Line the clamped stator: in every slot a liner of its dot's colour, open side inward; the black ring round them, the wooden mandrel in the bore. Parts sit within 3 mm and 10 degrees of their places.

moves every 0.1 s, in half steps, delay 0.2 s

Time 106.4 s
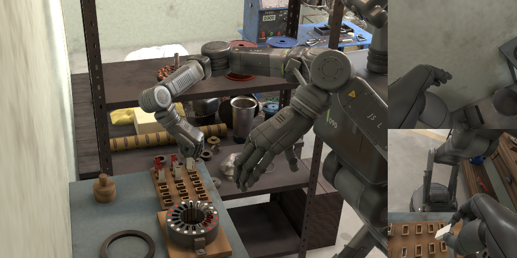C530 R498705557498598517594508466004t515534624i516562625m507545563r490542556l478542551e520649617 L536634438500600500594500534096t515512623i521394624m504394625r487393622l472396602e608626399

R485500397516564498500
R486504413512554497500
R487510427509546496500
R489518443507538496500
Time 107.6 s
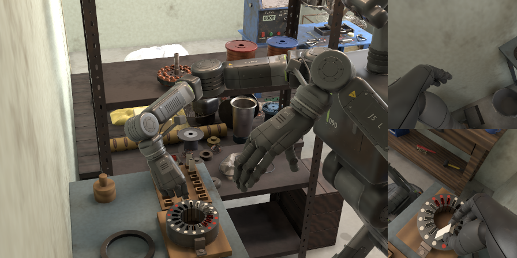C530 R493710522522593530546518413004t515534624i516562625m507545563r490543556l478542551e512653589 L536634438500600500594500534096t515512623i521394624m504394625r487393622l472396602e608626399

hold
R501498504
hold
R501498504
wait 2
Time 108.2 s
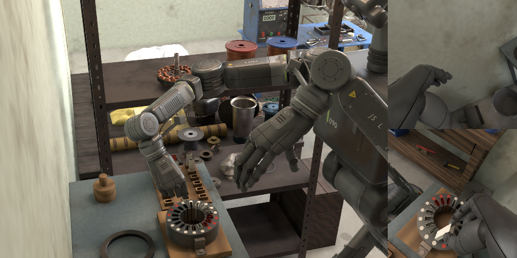C530 R493710522522593530546517413004t515534624i516562625m507545563r490543556l478542551e512653589 L536634437500600500594500534096t515512623i521394624m504394625r487393622l472396602e608626399

hold
R500504502497504497500
R499510504496508493500e500506500
R499512504497508495500
R498506502
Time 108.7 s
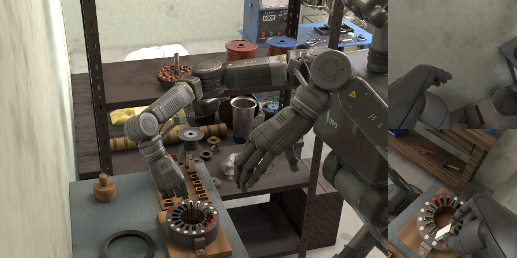C530 R493711522523593529545516412004t515534624i516562625m507545563r490543556l478542551e512654590 L536634437500600500594500534096t515512623i521394624m504394625r487393622l472396602e608626399

R500504498
R499502496
R501502494
R502502498495500505500
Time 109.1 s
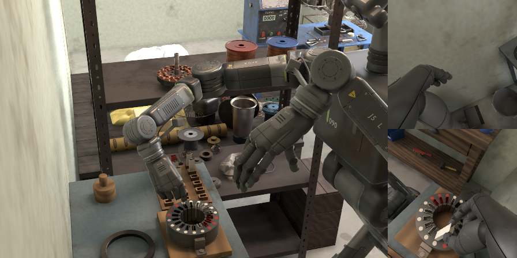C530 R492713522526593527543514411004t515534624i516562625m507545563r490543556l478542551e513654590 L536634438500600500594500534096t515512623i521394624m504394625r487393622l472396602e608626399

R509500510481502515500
R516498525464504523500
R521498536455506527500
R521500536457504526500
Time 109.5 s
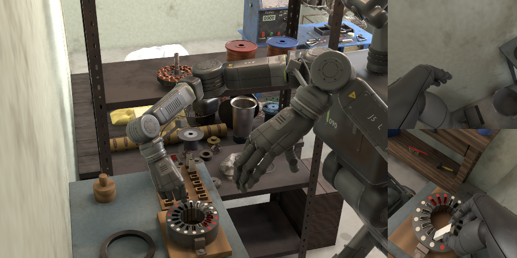C530 R492714522520596520541510409004t515534624i516562625m507545563r490543556l478542551e513655593 L536634437500600500594500534096t515512623i521394624m504394625r487393622l472396602e608626399

R514500524471502517500
R506500507487500507500
hold
hold
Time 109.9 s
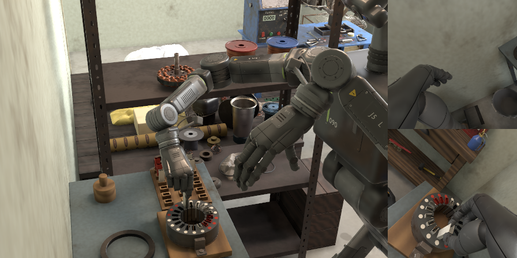C530 R495714527506600495539493408004t515534624i516562625m507545563r490543556l478542551e520659614 L536634438500600500594500534096t515512623i521394624m504394625r487393622l472396602e608626399

hold
hold
R503510503
R503524503e500504498
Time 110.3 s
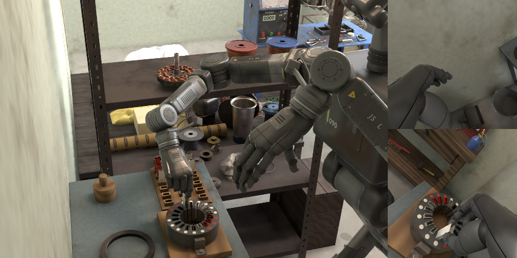C530 R495714526506600495539493408004t515534624i516562625m507545563r490543556l478542551e520659614 L536634437500600500594500534096t515512623i521394624m504394625r487393622l472396602e608626399

R502534502
R500534500t501504499i501494498
R502526500t500501500i500498500
R502514502t500499500i500501500
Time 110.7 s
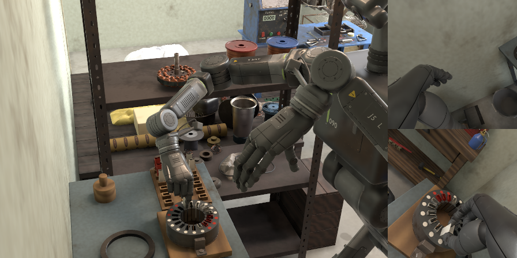C530 R495719526506600495539493408004t515534624i516562625m507545563r490543556l478542551e520660614 L536634438500600500594500534096t515512623i521394624m504394625r487393622l472396602e608626399

R502504502t500499500i500502500
Rt500499500i500502500
Rt500498500i500502500
hold
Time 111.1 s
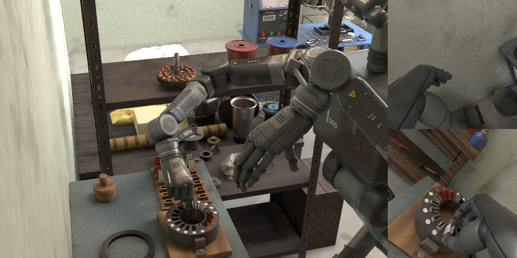C530 R495722526506600495539493408007t515533624i516564625m507545563r490543556l478542551e520662613 L536634438500600500594500534096t515512623i521394624m504394625r487393622l472396602e608626399

Rt500498500
R502494502t500498500i500499500
R502482502500502500500i500499500
R502468508500512500500t500497500i499500500m500499502r500499502l500499501
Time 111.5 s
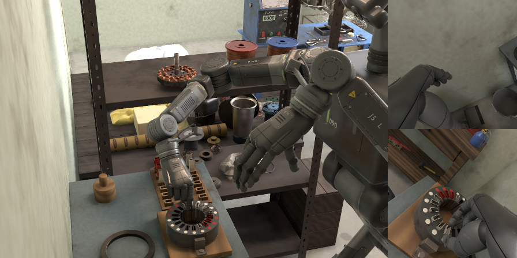C530 R495722526506600495539493408009t515531624i516565625m507545563r490543556l478542551e520662613 L536634438500600500594500534096t515512623i521394624m504394625r487393622l472396602e608626399

R499456521500534502500i500501500m500499506r500498504l501498503
R496458546503558503500i500502500m500499504r500497505l501498506
R492474580503582503500t500499500m499500507r500499506l500500504e554456603
R491490603502596502500l500499502e570456609
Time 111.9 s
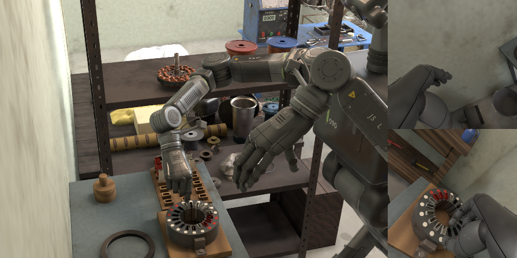C530 R494716528504600495525494403011t515528624i515565625m507544566r490541558l478540553e522659617 L536634437500600500594500534096t515512623i521394624m504394625r487393622l472396602e608626399

R490496607502600500500m499500505r500501503l500500502
R490498601502596500500m500500502r500500502
R488498599504596499500m500500502r500500502e570498564
R488500601504598499500m500500502l500500501e565504553
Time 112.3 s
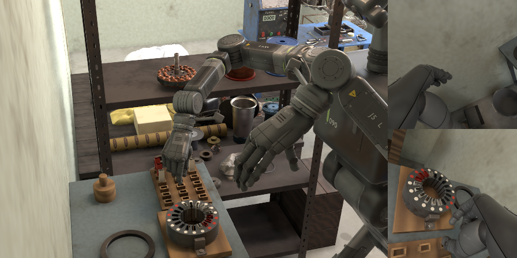C530 R492714548500600496462496407012t515528624i515567625m506543572r490541564l478540557e534651638 L536634438500600500594500534096t515512623i521394624m504394625r487393622l472396602e608626399

R485506596504594499500r500499501
R487516585504584499500t500499501l501500501
R488524566502566500500
R492528547502548500500l501499501
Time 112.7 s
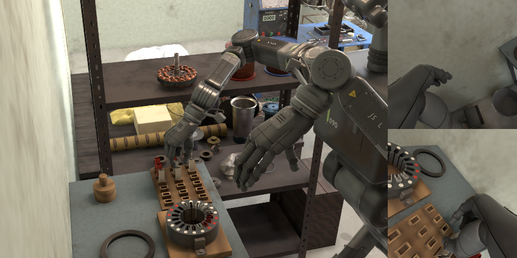C530 R490715568499600499414499448012t515528624i515567625m506543574r490540566l478540558e547650648 L536634438500600500594500534096t515512623i521394624m504394625r487393622l472396602e608626399

R495524530502528500500
R498518517
R500510508
hold
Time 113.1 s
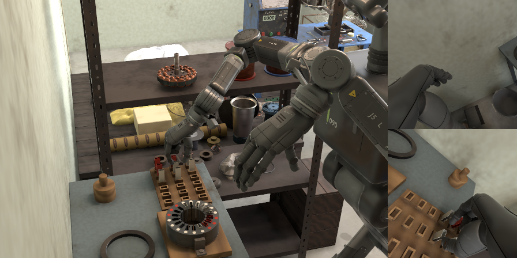C530 R488720576499600500403499475013t515527625i515567625m506543574r490540566l479539559e549651650 L536634438500600500594500534096t515512623i521394624m504394625r487393622l472396602e608626399

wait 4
R501500496
hold
hold
hold
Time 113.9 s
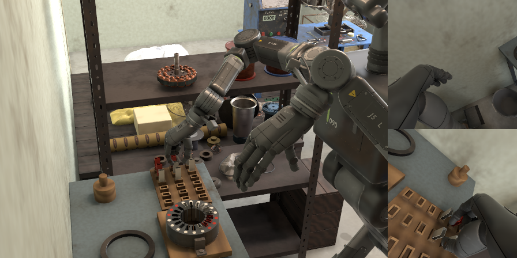C530 R488721577499600500403499475013t515527625i515567625m506543574r490540566l479539560e549651650 L536634438500600500594500534096t515512623i521394624m504394625r487393622l472396602e608626399

R500518500
R500536500t500504500i499499501
R502536500500500498500t500506500i499497501
R500518500i500495500
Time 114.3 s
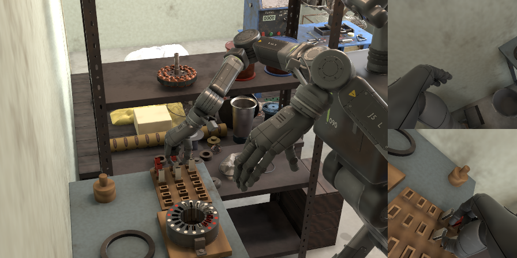C530 R488722577499600500403499475013t515527625i515567625m506543574r490540566l479539560e549651650 L536634438500600500594500534096t515512623i521394624m504394625r487393622l472396602e608626399

R500506498t501504499i501495499
Rt500501500
Ri500498500
R502498500t500503499i500497499
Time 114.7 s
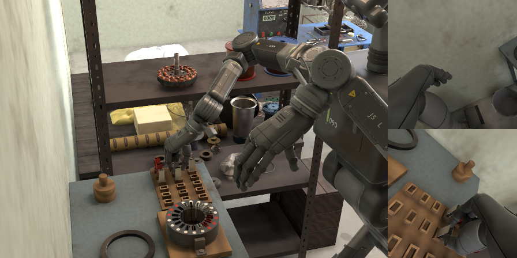C530 R488728577500600500403500475006t515532625i515563626m506543574r490540566l479539560e548653649 L536634438500600500594500534096t515512623i521394624m504394625r487393622l472396602e608626399

Rt501508497i501493498m500500498r500501498l500501498
R502492500t501509497i501492497m500500497r500500497l500500497
R500478500i501492498m500500497r500500497l501500497
R500454500t500509498i501491498m500500497r500500497l501500497
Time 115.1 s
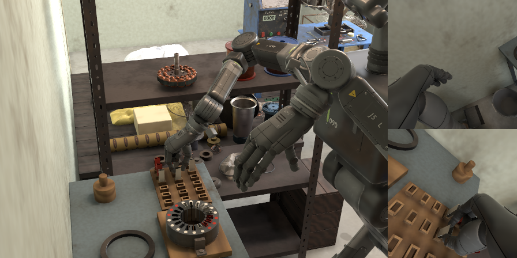C530 R488728577500600500403500475005t515533624i516562625m506543574r490540565l479539559e548653649 L536634438500600500594500534096t515512623i521394624m504394625r487393622l472396602e608626399

R502428500m500500497r500500497
R503412495500492498500m500500497r500500497l500500498
R501408487497478497500t501508498i501493498m500500497r500500497l500500498
R504424456494460491500t501505498i501495498m500500497l500501498
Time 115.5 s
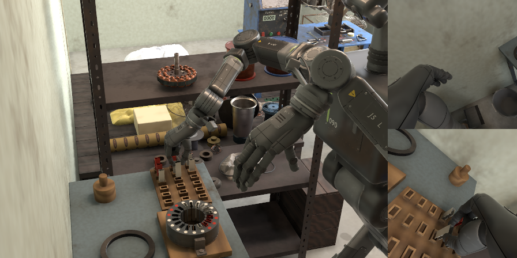C530 R488720577500600500403500475004t515533624i515561625m506544570r490540561l479539555e549651650 L536634438500600500594500534096t515512623i521394624m504394625r487393622l472396602e608626399

R510452409491442488500t501504499i501496499m500500497r499501499
R513480370490432484500t501503499i501497499m500500499r499502500l500501500e425520443
R514492353492428481500t501505499i501496499m500500501l500500501e408524422
R513498351496428481500t501509498i501492498m500501500
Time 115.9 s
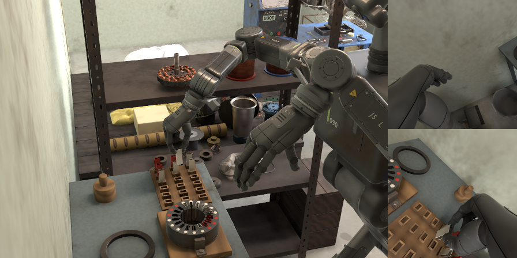C530 R490706568505600497412503452005t515533624i516561625m506544566r490540559l479540553e548649649 L536634438500600500594500534096t515512623i521394624m504394625r487393622l472396602e608626399

R514500355498430482500i501491497m500501498r500501498l500501499
R517498359498432482500t501509497i501490497l500501498
R517498367500436484500t501507498i501492498m500500498
R516498381501442485500t500506498i500494498
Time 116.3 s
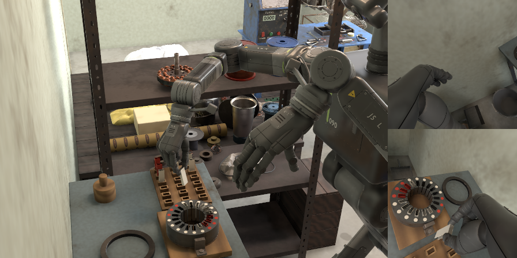C530 R492705539520598500446511417004t515534624i516562625m506545566r490542559l478541553e529654631 L536634438500600500594500534096t515512623i521394624m504394625r487393622l472396602e608626399

R515498394503448487500
R514502409504454489500t500505499i500495499m500500501r500500501l501500501e468504380
R511508422505462493500t501507498i501493498e479500390
R509514439503468495500t501509497i501491497r500501500e489502406
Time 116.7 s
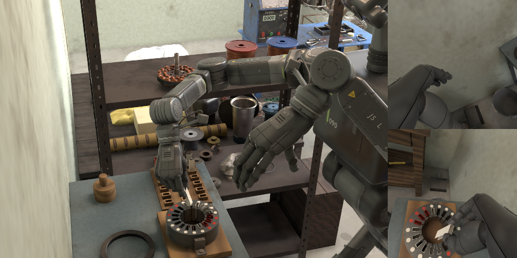C530 R495705515529595511485516402005t515533624i515561625m506545564r490542557l478541552e516658604 L536634438500600500594500534096t515512623i521394624m504394625r487393622l472396602e608626399

R508520455503474495500t501508498i501492498m500500499r500501499l500500499
R505520470501482496500t501507498i501493498
R504518483502492498500t501509498i501491498
R503510493r500500499
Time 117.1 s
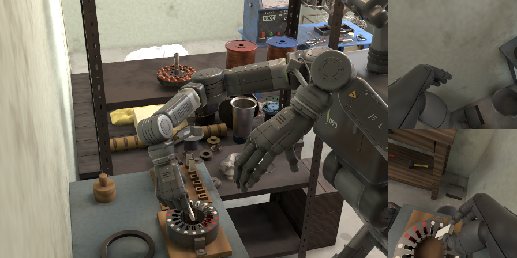C530 R497708502530593520510518402004t515534624i515561625m506545564r490543558l479541552e513659584 L536634437500600500594500534096t515512623i521394624m504394625r487393622l472396602e608626399

Rt501508498
R500500502t500506499i501494498
Rt500504499i501495498m500500501r500500501l500500501
Rt500503499i500496499m500500503r500499502l501499502
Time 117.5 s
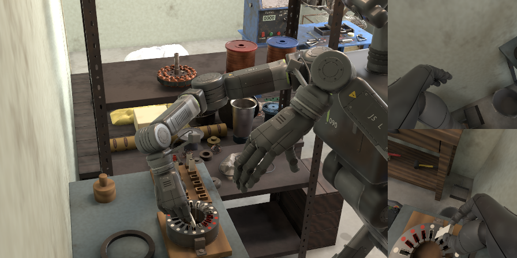C530 R497710499530593522514519403004t515534624i515561626m507545563r490543557l478541551e513660580 L536634437500600500594500534096t515512623i521394624m504394625r487393622l472396602e608626399

R500498502500498500500i500497499m500499504r500499503l501499503
Rt500503499i500498499m500499504r500499503
R501500504500502500500t500502499m500500503r500499503l500499503
R501508504502506498500t501503499i501496499m500500503
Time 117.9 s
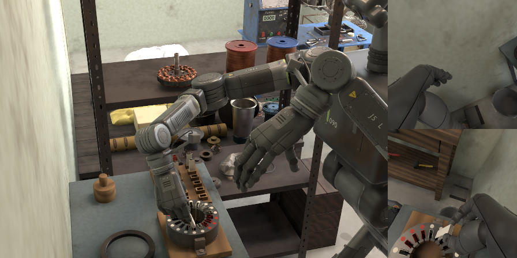C530 R497711499530593522514519403005t515533624i515562626m507544566r490542559l479540553e513660580 L536634437500600500594500534096t515512623i521394624m504394625r487393622l472396602e608626399

R501512504503506495500t501507498i501492498m500500501l500500501
R500510502t501510497i501490497m500500498r500501498l500501498
R498504500m500500497r500500497l501501498
R498502498m500500497r500500497l501501498
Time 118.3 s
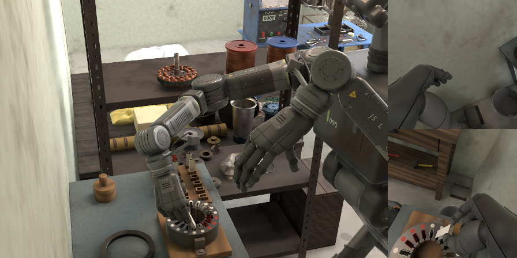C530 R497712499532592523512520403005t515533624i516562625m507543569r490541562l478540556e514661579 L536634437500600500594500534096t515512623i521394624m504394625r487393622l472396602e608626399

R497502497500500502500m500500497r500501497l500501498
R497502497499500504500m500500497
R505500503492502512500
R515498513481504527500m500501498r499501498l500501498
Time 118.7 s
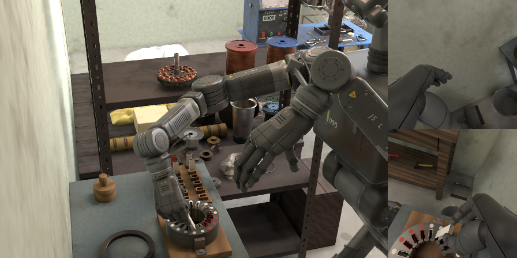C530 R497713499533592523512520403004t515534624i515561625m507544566r490541558l479541553e514661578 L536634437500600500594500534096t515512623i521394624m504394625r487393622l472396602e608626399

R526498523472506537500
R531500528467504542500
R528500522471502533500e516508589
R517498512484500518500
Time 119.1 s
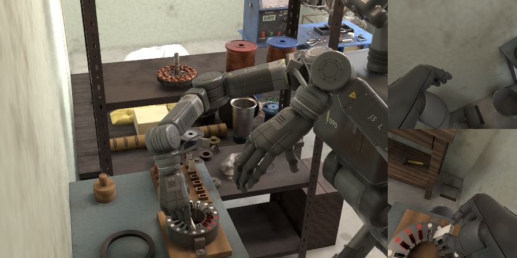C530 R498714500518597513507512401004t515534624i515561625m507544563r490543556l478542551e514663589 L536634437500600500594500534096t515512623i521394624m504394625r487393622l472396602e608626399

hold
hold
hold
hold
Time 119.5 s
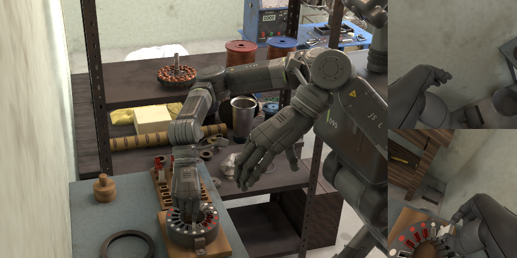C530 R501714502503600500505500400004t515534624i515561625m507545563r490543555l478542551e517664601 L536634438500600500594500534096t515512623i521394624m504394625r487393622l472396602e608626399

hold
R503498505
R503498505
hold
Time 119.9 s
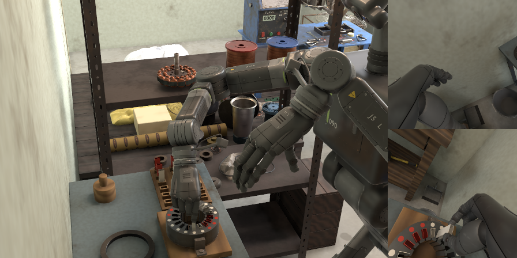C530 R501714502503600500505500400004t515534624i515561625m507545563r490543555l478542551e517664601 L536634437500600500594500534096t515512623i521394624m504394625r487393622l472396602e608626399

hold
R500512502
R501524504
R503534503
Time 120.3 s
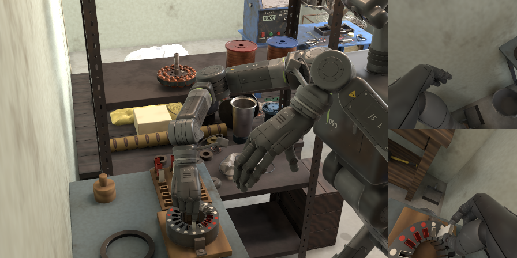C530 R501714502503600500505500400004t515534624i515561625m507545563r490543555l478542551e517664601 L536634437500600500594500534096t515512623i521394624m504394625r487393622l472396602e608626399

R502534502t500507498i501493498
R502526502t500502499i500498499
R500516502t500499500i500501500
Rt500499500i500501500
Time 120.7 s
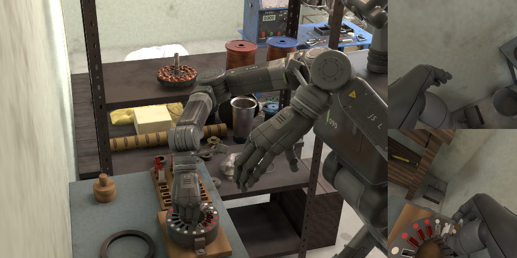C530 R501720503503600500505500400004t515534624i515561625m507545563r490543555l478542551e517667601 L536634437500600500594500534096t515512623i521394624m504394625r487393622l472396602e608626399

Rt500498500i500502500
Rt500498500i500502500
Rt501497500i500502500
Ri500502500m500499504r500499502l500499501
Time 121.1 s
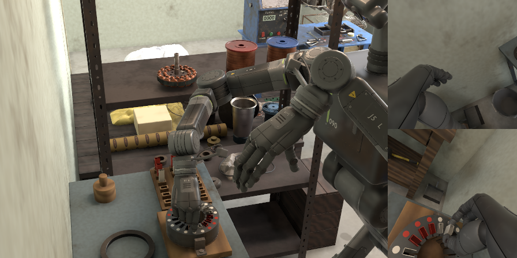C530 R501722503503600500505500400007t515532624i515563625m507545563r490543555l478542551e518668601 L536634437500600500594500534096t515512623i521394624m504394625r487393622l472396602e608626399

Rt500497500m500499506r500498506l501497503
Ri500501500m500500506r500499504l501498506
R500498500m499500504r500499507l501499504
Ri500501500l500500502
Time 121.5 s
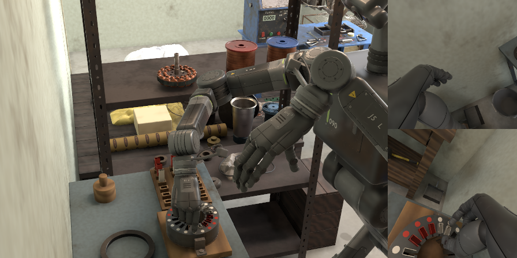C530 R501722503503600500505500400011t516529624i515566625m507544566r490542558l478541552e518668601 L536634437500600500594500534096t515512623i521394624m504394625r487393622l472396602e608626399

Rm500500502r500499505l500500502
Rm500500502r500500502
Rm500500502
Rm500500502l500500502
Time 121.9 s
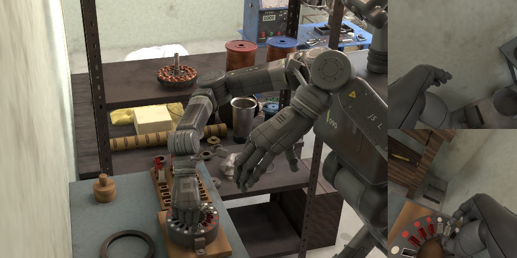C530 R501722502503600500505500400013t515527624i516567625m506544570r490540565l478540556e518668601 L536634437500600500594500534096t515512623i521394624m504394625r487393622l472396602e608626399

R502490502m500500502
R502478502500502500500m500500502l501500501
R495464515500512500500
R487456542500530500500l501499501
R473462580500550502500
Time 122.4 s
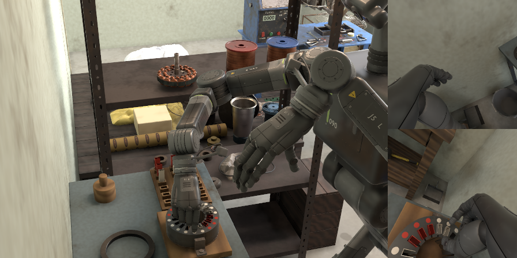C530 R501721502503600500505500400013t515527624i515567625m506543573r490540566l478540559e518667601 L536634437500600500594500534096t515512623i521394624m504394625r487393622l472396602e608626399

R462478611498564502500
R454492632498570502500
R452498638500572500500e554478603
R451498636502574500500e556476592
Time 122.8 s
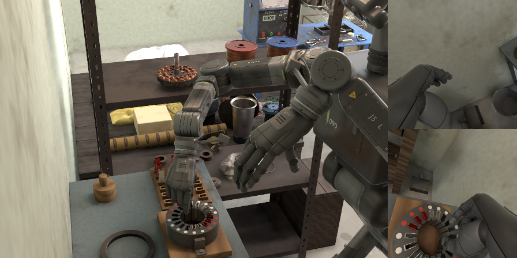C530 R496714516502600499475500403013t515527624i515567625m506543574r490540566l479539560e521663615 L536634437500600500594500534096t515512623i521394624m504394625r487393622l472396602e608626399

R451498634502574500500e555476580
R454500630502570502500e552478568
R458498620502564502500
R463504607502558502500
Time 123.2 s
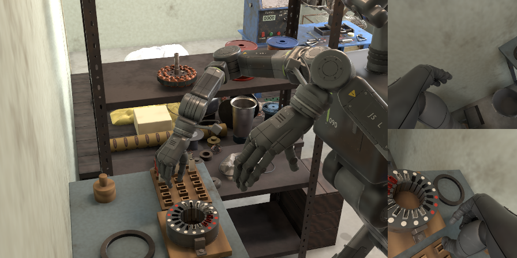C530 R486714543501600499431500427013t515527624i515567625m506543574r490540566l479539560e532658634 L536634438500600500594500534096t515512623i521394624m504394625r487393622l472396602e608626399

R469512589500550500500
R475522569500540500500
R481526552502530500500
R487526534502518500500
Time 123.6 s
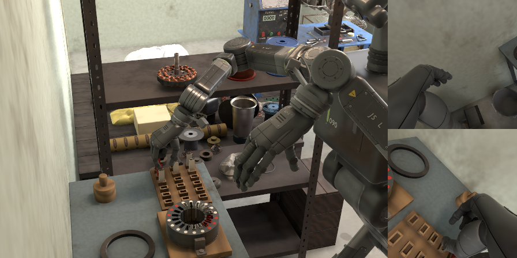C530 R478715565500600499408500461013t515527624i515567625m506543574r490540566l479539560e541655643 L536634438500600500594500534096t515512623i521394624m504394625r487393622l472396602e608626399

R492522520502508502500
R496514511
R501504504500500500500
hold
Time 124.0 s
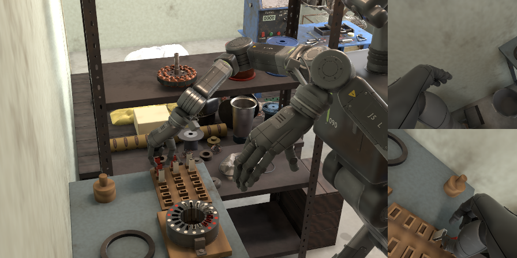C530 R475720573500600500403500475013t515527624i515567625m506543574r490540566l479539560e542656644 L536634438500600500594500534096t515512623i521394624m504394625r487393622l472396602e608626399

hold
hold
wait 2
R501498496
hold
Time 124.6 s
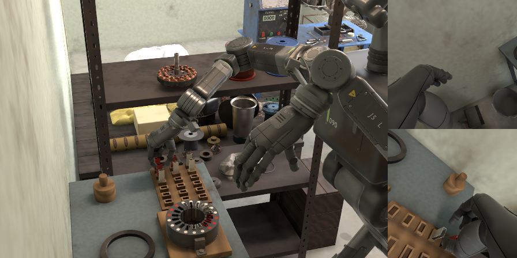C530 R475721574500600500403500475013t515527624i515567625m506543574r490540566l479539560e543656644 L536634438500600500594500534096t515512623i521394624m504394625r487393622l472396602e608626399

hold
hold
R502518500
R502536500t500501500i500499500
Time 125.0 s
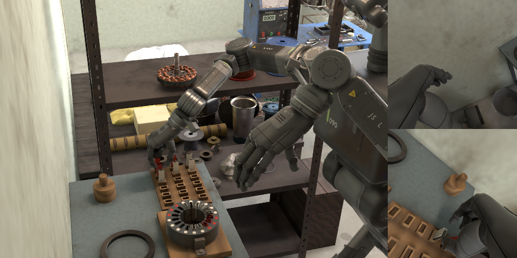C530 R475721573500600500403500475013t515527624i515567625m506543574r490540566l479539560e542656644 L536634438500600500594500534096t515512623i521394624m504394625r487393622l472396602e608626399

R502536500t500503500i500496500
R500522502
Rt500503500i500496500
Rt500503500i500497500
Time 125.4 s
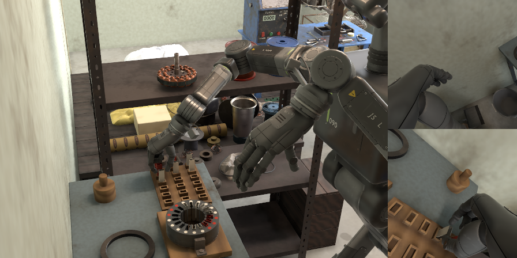C530 R475727573500600500403500475010t515529624i516565625m506543574r490540566l479539560e542658643 L536634438500600500594500534096t515512623i521394624m504394625r487393622l472396602e608626399

Rt500502500l500500499
Rt500500501
Rt500501500i500498500
R502490500t500505498i500494498m500500499r500500499l500500499
R502478500t500510497i501489497m500500497r500500497l501500497
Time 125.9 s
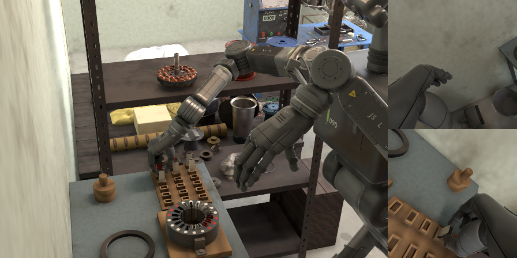C530 R475728573500600500403500475007t515531624i516562625m506543574r490540566l479539559e542659643 L536634438500600500594500534096t515512623i521394624m504394625r487393622l472396602e608626399

R502458500
R502434500t501509498m500500497r500500497l501501497
R501414496500494498500i501492498m500500497r500500497l501501497
R503404487497484497500m500500497
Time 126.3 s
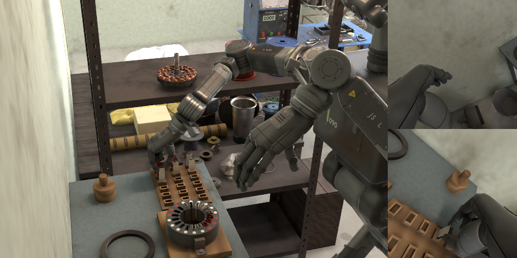C530 R475724573500600500403500475004t515532624i516560625m506543571r490540563l479539557e542657644 L536634438500600500594500534096t515512623i521394624m504394625r487393622l472396602e608626399

R511420459492470492500i501492497m500500497r500500497l500500498e488474494
R522450415491456488500t501507498i501493497m500500497l500500498
R527478377490446484500t501505499i501495498m500500497r500501497
R530494362492444481500t501507498i501493498m500500497l500501499
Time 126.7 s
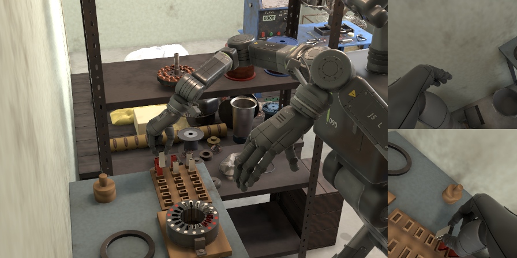C530 R476708570503600498406502465004t515533624i516560625m507544568r490540560l479540554e542652645 L536634438500600500594500534096t515512623i521394624m504394625r487393622l472396602e608626399

R530498362492446481500t500508498i501492498m500501498l500501499
R531498366494448483500m500501498r500501499
R532498372496450482500t501509497i502491497l500501499e438518401
R530498380496452484500r500501499e443512394
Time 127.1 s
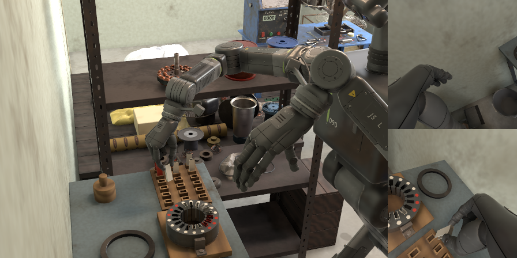C530 R482705544516599495426509433005t515532624i516560625m507544564r490541557l479541552e530656632 L536634438500600500594500534096t515512623i521394624m504394625r487393622l472396602e608626399

R526498391499458486500
R525498402499462488500
R522502417501468487500
R517508430500472490500
